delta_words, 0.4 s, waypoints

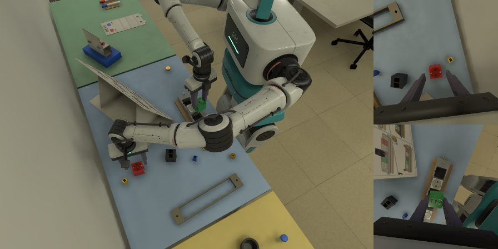R 61 808 623, 0 100 1, 80 -1 60, 44. L -203 871 357, -1 100 0, -95 -1 -30, 67. Base. Camera 947, 1 85 53, 100 -1 0

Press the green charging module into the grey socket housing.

R right 19 down 26 near 54 tipnear 1 cw 10 close 10
